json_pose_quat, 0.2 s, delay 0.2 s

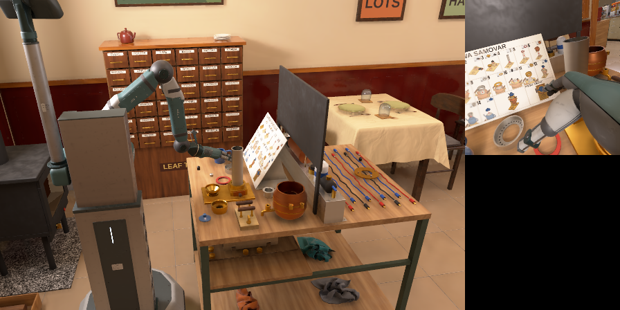R 193 -521 152, 64 -48 -60, -59 -81 1, 96, tips 15 -12 123, 21 105 125, 4 106 126. Base. Camera -1502 -302 974, 89 -15 -43, -17 -99 -1
{"arm": {"position": [0.193, -0.521, 0.152], "rotation": [0.142, 0.850, -0.276, 0.425], "gripper": 0.096, "thumb": [0.015, -0.012, 0.123], "index": [0.021, 0.105, 0.125], "middle": [0.004, 0.106, 0.126]}, "base": [0.000, 0.000, 0.000]}

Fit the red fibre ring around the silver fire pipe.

{"arm": {"position": [0.196, -0.526, 0.067], "rotation": [0.143, 0.850, -0.277, 0.425], "index": [0.021, 0.106, 0.124], "middle": [0.004, 0.105, 0.126]}}
